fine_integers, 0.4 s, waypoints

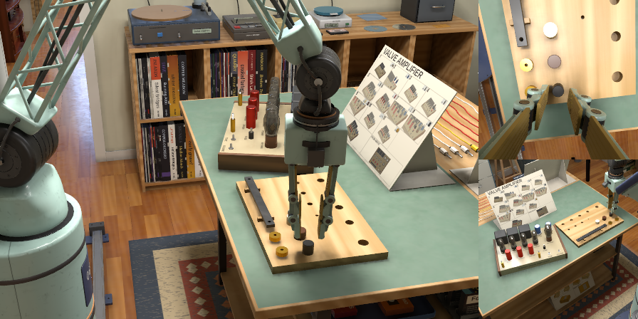R 621 -212 90, 0 0 -100, 96 -27 0, 37. Camera 233 -1270 809, 19 87 -45, 98 -22 0
62084,-21152,9000,25016,19001,-3,3702

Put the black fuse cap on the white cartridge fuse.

62076,-21083,4894,25018,18993,-9,3699
